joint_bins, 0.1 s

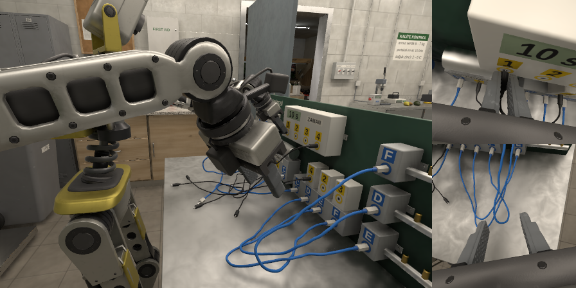R joints 105 114 -94 129 -83 65 -10, 339 -395 286, 54 25 -81, 42 -91 0, 45. L joints 71 17 -64 84 -145 85 56, 617 61 263, 65 0 -76, 0 -100 0, 11. Torso joints 471. Base. Camera 197 -696 445, 20 94 -29, 98 -21 1

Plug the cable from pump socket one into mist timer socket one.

128 128 128 128 128 128 128 105 128 128 128 127 128 127 128 1 128 128 128 128
